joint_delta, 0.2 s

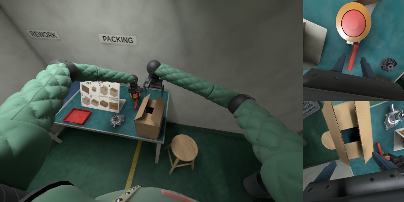R joints 65 23 -72 102 68 -102 82, 736 42 335, 0 0 -100, 17 99 0, 110. L joints 84 27 -122 67 99 -56 -138, 925 234 106, 0 -1 -100, 5 -100 1, 45. Torso joints 916. Base. Head 5 46. Camera 152 10 875, 69 6 -73, 8 -100 0

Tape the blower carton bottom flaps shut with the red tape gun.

R500501500502500500501500 L501501499503499500502500 B512507495
